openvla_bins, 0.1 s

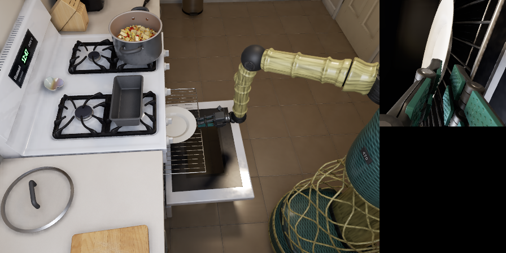R 64 -25 1709, -98 16 12, 19 57 80, 15. Camera 1628, 2 -58 -81

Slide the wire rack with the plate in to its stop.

135 131 132 128 129 128 0
